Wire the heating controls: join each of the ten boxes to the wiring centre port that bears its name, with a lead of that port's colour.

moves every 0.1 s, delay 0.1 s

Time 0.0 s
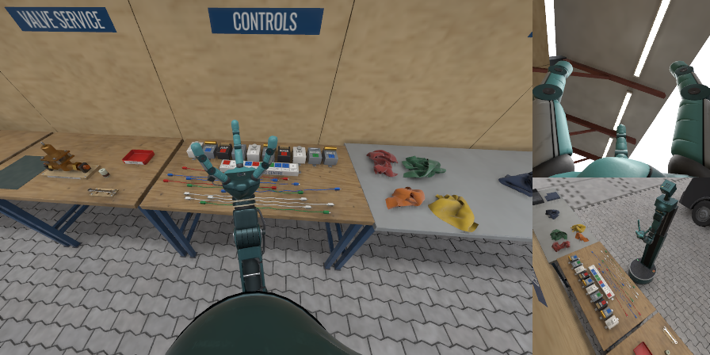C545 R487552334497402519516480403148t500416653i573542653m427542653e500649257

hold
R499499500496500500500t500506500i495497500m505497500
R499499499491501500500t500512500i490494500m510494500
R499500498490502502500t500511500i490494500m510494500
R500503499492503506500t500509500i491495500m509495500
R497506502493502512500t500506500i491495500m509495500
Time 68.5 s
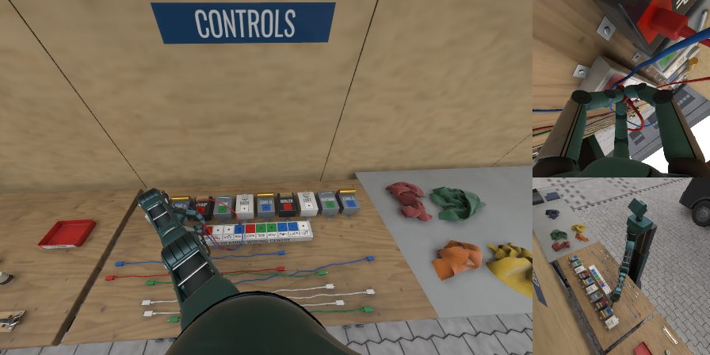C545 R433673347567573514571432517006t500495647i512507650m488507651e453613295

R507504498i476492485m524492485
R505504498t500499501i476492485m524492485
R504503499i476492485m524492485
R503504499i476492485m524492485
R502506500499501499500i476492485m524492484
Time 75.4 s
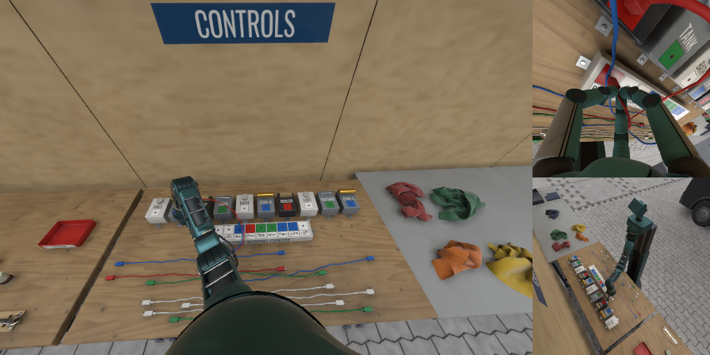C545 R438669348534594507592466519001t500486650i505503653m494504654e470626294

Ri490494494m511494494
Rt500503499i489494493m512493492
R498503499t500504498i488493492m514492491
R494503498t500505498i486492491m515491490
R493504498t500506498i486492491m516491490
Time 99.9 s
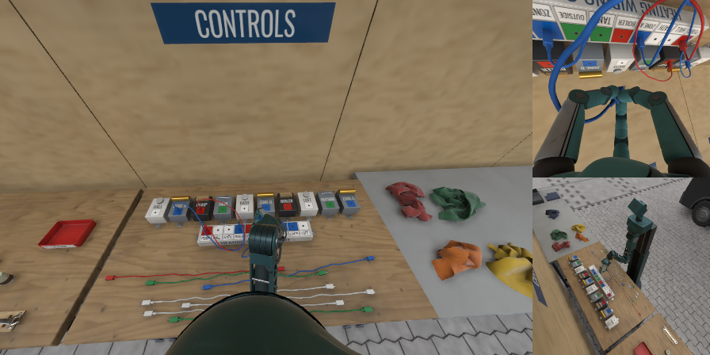C545 R496646340463562569415447501005t500487651i503502646m487508651e502649256

R561497513497504484500
R560497514497505484500
R560497514496505484500
R560497514496504485500
R561497513496503485500
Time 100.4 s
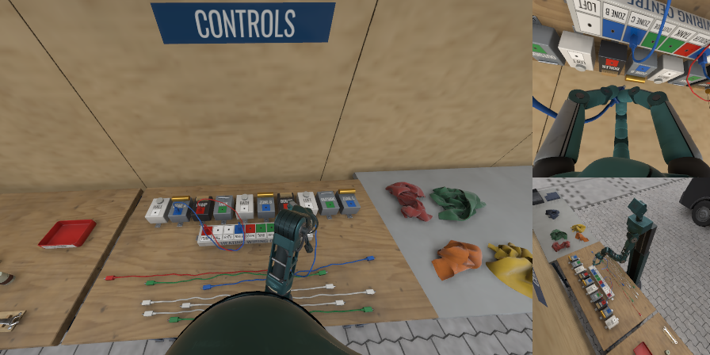C545 R530645347489573567404475510005t500487651i503502646m487508651e508647267

R560498514495503485500
R560497514495504486500
R559498516495503486500
R559500517495503486500
R559503518495502486500
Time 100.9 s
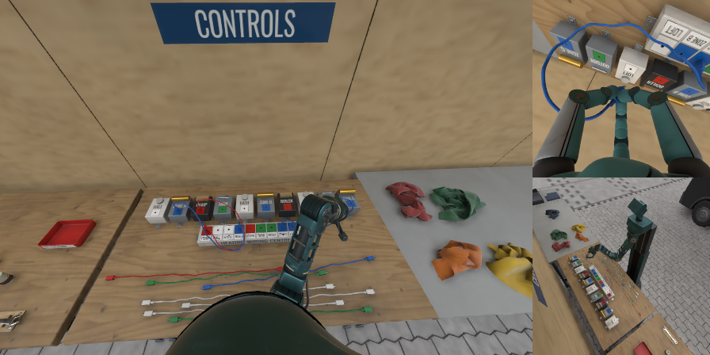C545 R562644354511579561401501516005t500487651i503502646m487508651e517642277

R558508519495502487500
R555515521494501488500
R551522524494500490500
R544528526495499492500
R535532527497499494500
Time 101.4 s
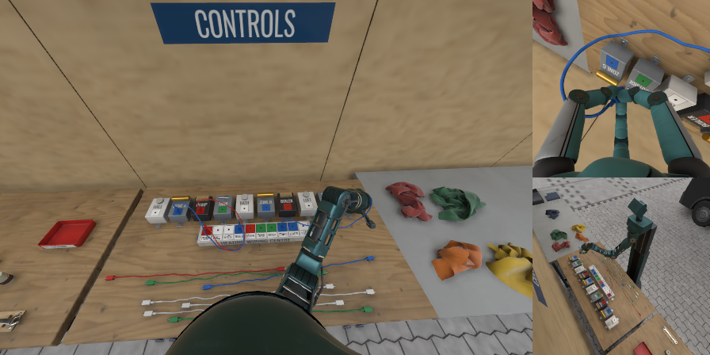C545 R591649363529581552404524517005t500487651i503502646m487508651e527635286

R525532524
R517527520
R510519515501500499500
R505511510
R501506505t500515492i492495495m520488488
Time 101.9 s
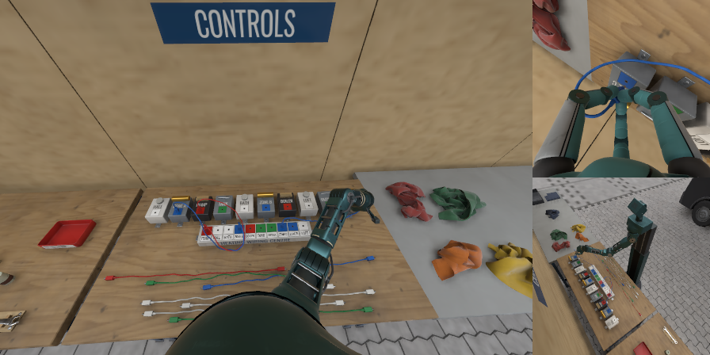C545 R604663374533581549406529515005t500487651i503502646m487508651e533628293

Rt500512494i495497497m516491491
hold
hold
hold
hold
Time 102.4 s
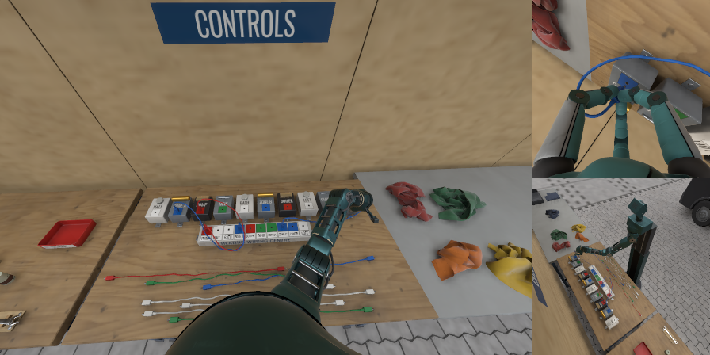C545 R605665375533580550406530515005t500486652i503502646m487508652e533627294

hold
hold
hold
R501502501498499501500
R501504502496499501500
R501506504497499501500
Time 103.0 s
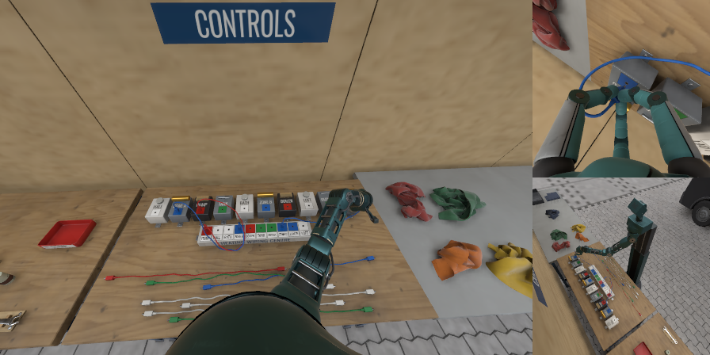C545 R605665375533581549406529515005t500486652i503502646m487508652e534626294

R500507506
R500506506
R500504506
R500503505
R500503504
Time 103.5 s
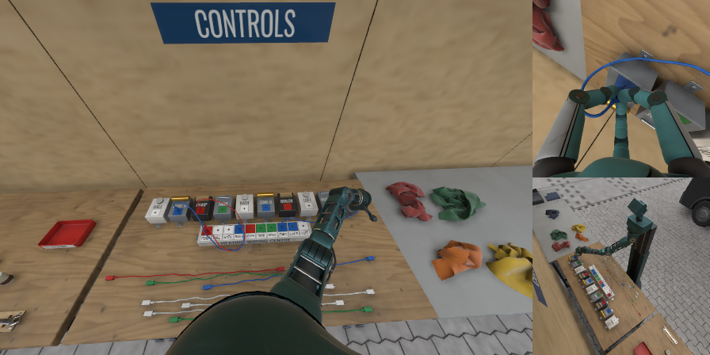C545 R605668378531582547405529513005t500486652i503502646m487508652e535623297

R499504503
R500503502
R500504500
R500506499t500513493m518489489
Rt500515492i493496495m520488487
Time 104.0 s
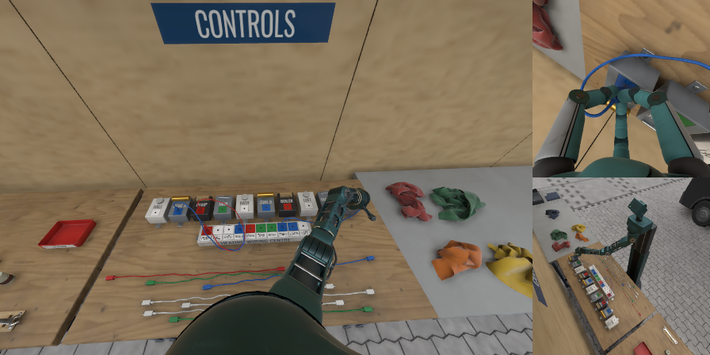C545 R605669379532582547405529513005t500486652i503502646m487508652e535622298

Rt500517491i491495494m522487486
Rt500518490i490494493m523486484
hold
R500504500499500501500t500521488i486492490m527484481
R500505500495500503500t500525484i481489484m532481474
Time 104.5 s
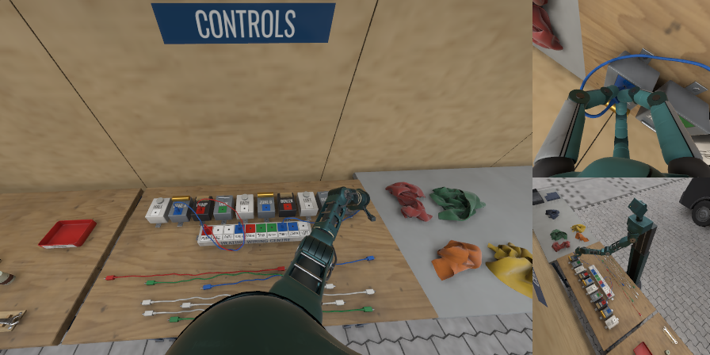C545 R605670379532582548405529513004t500487652i503501646m487508651e536622298

R500507499492500505500t500526483i480488483m533481473
R500508500492500505500
R500509499494500504500t500526483
R500511499
R500513499
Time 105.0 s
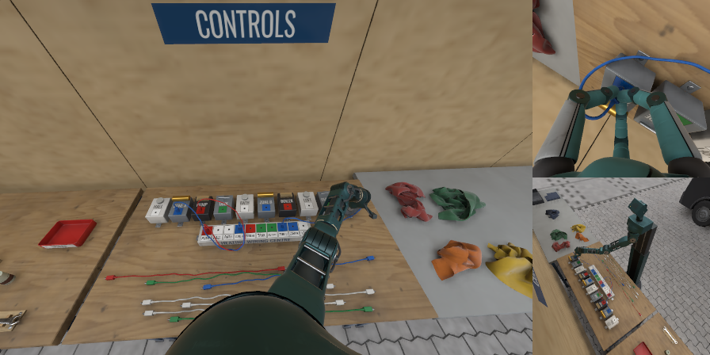C545 R605670379527587541404525511003t500487651i502501646m487507651e538616302

R499515499
R500514499
hold
Rm533480472
R500513499
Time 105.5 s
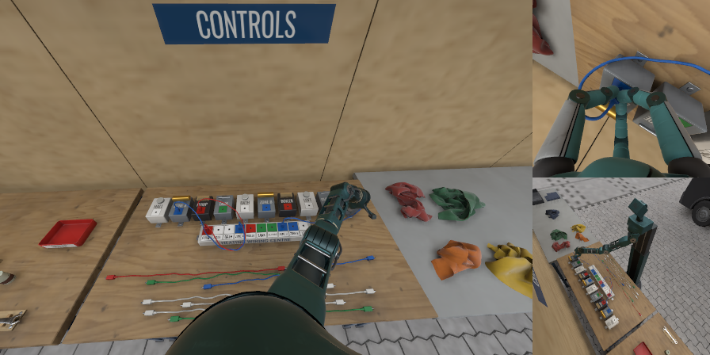C545 R606671380527587541404525511003t500487651i501501645m487507651e539615304

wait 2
R500507499499500501500
R500503500500500501500t500520488i485491487m526485481
R500501500t500507496i495497496m510494495
R500499500t500499500i500500499m500500501
R500499500t500499500i501501500m499500500
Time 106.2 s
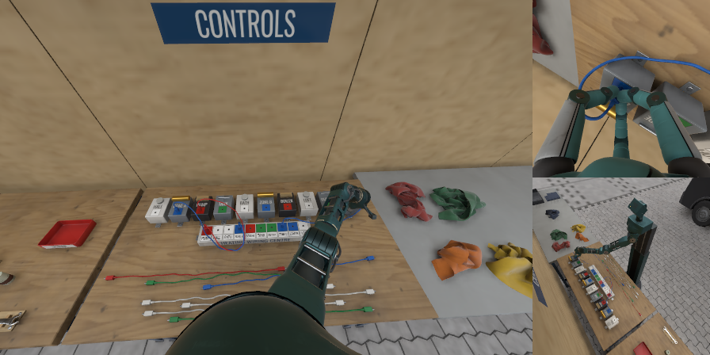C545 R605671379527587541404525510003t500487651i502501646m487508651e538617302

R500498500t500499499i502501500m499501499
R500497500t500499500i503502501m499501499
R500494500t500497500i504502501m497502500
R499489498t500497500m497502500
R498484497
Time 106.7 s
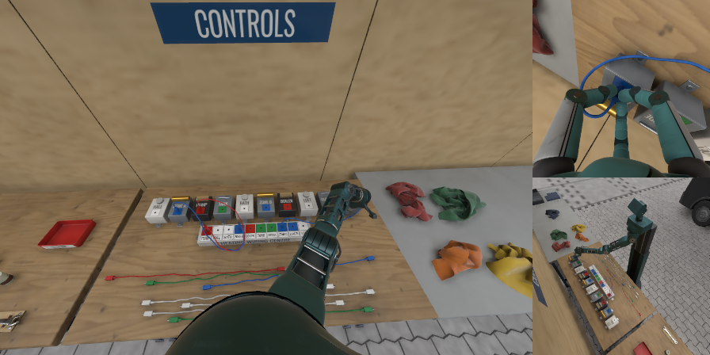C545 R605670379526587541404524510010t500483652i504502646m484509652e538617301

R497477495t500498500i507504503m499500500
R496471494t500498501i509505505
R495467492t500498501i510506505
R494467491500501500500
R488474486503504502500t500499500i505503502m500500501
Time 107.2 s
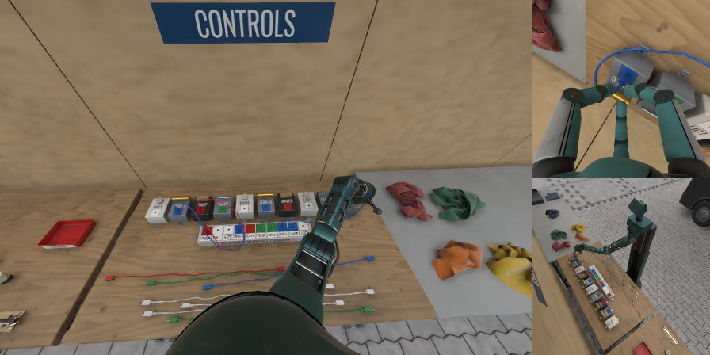C545 R603657376527587541404524511021t500480652i513508650m482510652e536620299

R482482480507509505500
R479489475513517510500
R480491475518523514500
R481495476520526516500
R482497478521526517500
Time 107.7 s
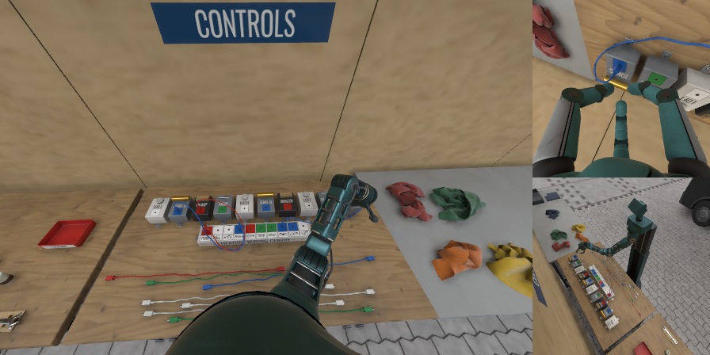C545 R595648366526583550406509534026t500479652i518510652m482511653e532628292

R483500479521526517500
R483501479521526517500
R483503479520527517500
R483503480520527517500
R483504481520526517500
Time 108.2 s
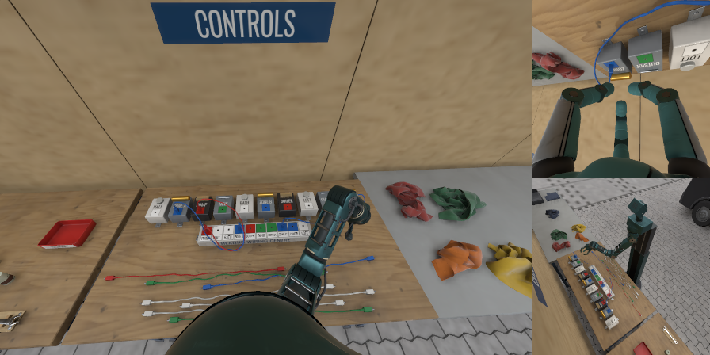C545 R586647356530569565434466567026t500479652i518510652m482511653e527636283

R483505481520526517500
R484507482520526517500
R485507482520526516500
R485508483520527516500
R485508483520527516500
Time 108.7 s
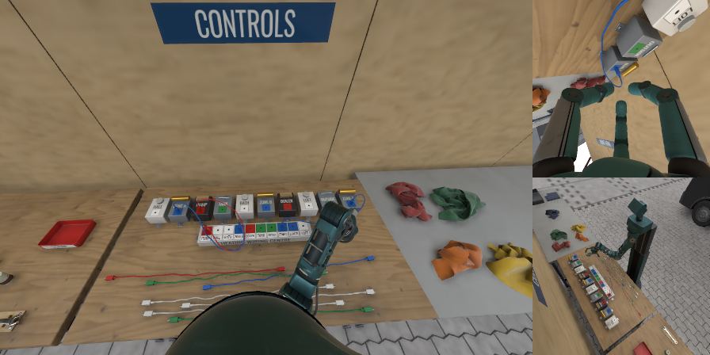C545 R578650346544556571483428567026t500479652i518510652m482511653e520643272

R484508483519527516500
R483507483518527516500
R482507482517528517500
R482506481517529518500
R481506480515529518500
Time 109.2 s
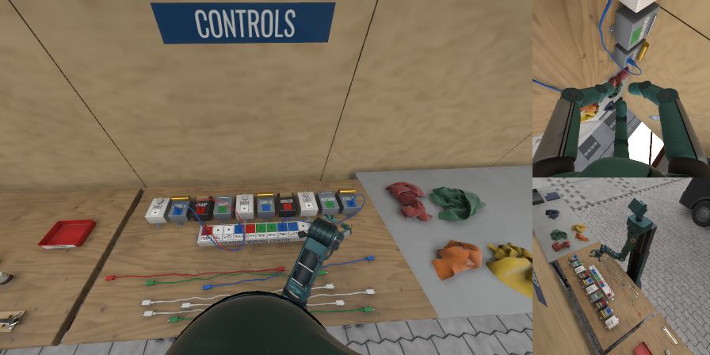C545 R570653337562549562532413537026t500479652i518510652m482511653e512648262

R481505479514529518500
R481507479514530517500
R482508480515531516500
R483510480515531515500
R483510480515531514500
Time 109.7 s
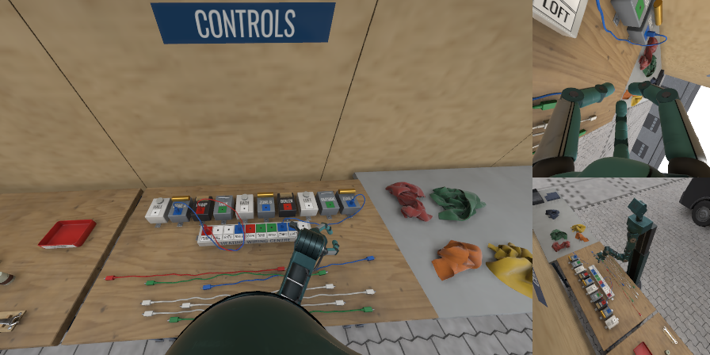C545 R561656327572555542563423494026t500479652i518510652m482511653e506649253

R484513480516531513500
R485515480516531513500
R486519479516531512500
R486522478516529511500
R487527478513523508500
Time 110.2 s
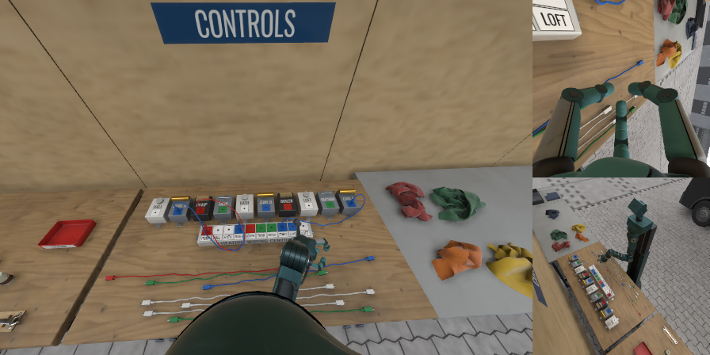C545 R553664315573566516558451435026t500479652i518511652m482511653e501650241

R488529479508515506500
R492524485504507503500
R496515491
hold
R500502499
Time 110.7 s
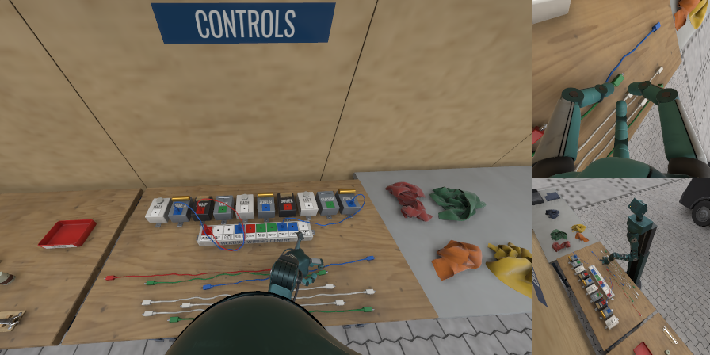C545 R548676307570571507544465417026t500479652i518511652m482511653e497648228

hold
hold
hold
R513511501499497499500
R525521502499494499500
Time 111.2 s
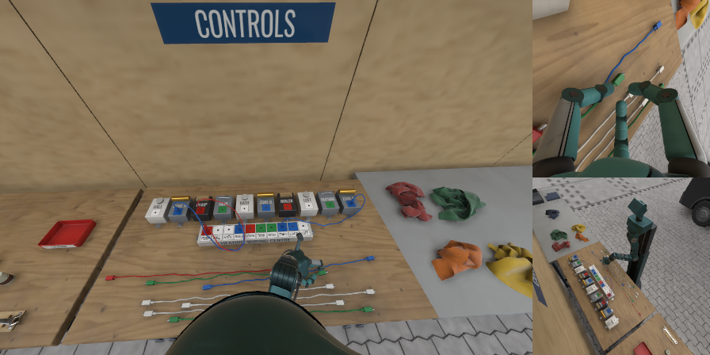C545 R548676306570571508545465418026t500479652i518511652m482511653e496648227

R525523501
R515519501500498500500
R508514501500499500500
R505510501t500502500i498499500m503498500
R503507500t500503501i496498500m505497500
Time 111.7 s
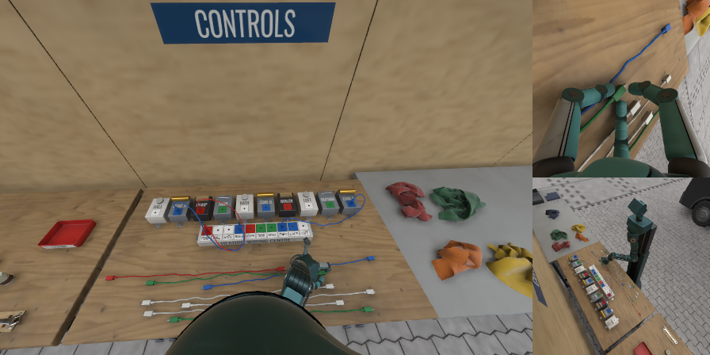C545 R557686307570570511549464420024t500481651i518511652m482510653e494648229

R502506499
R502508498t500502502i496498500
R502510498t500501500i496498498m506497497
Rt500505498i490494495m513493494
Rt500509495i485491491m518489489
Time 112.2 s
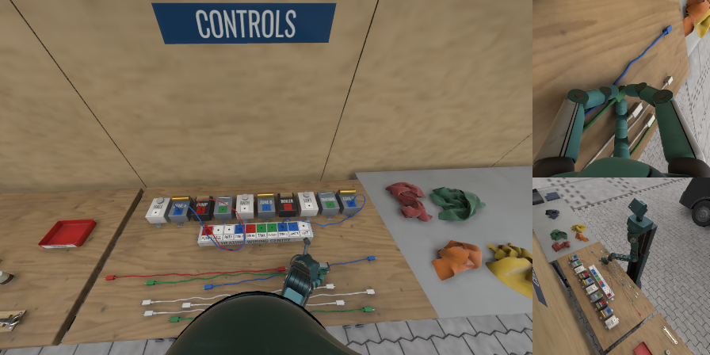C545 R557687308570570513549465420015t500486651i514508652m485509653e494648230

Rt500510496m519489490
R502507497
R502500496m518490490
R501492497i494497497
R498480497
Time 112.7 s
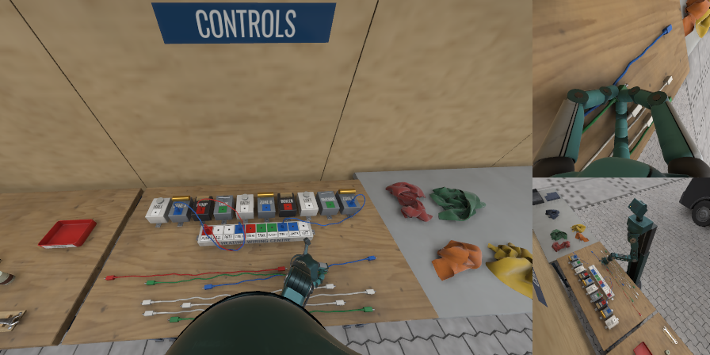C545 R557686308570570512549465420005t500486651i502501646m487508653e494648230

R494471499
R494478499
Rt500507497i501500501m513492493
hold
hold
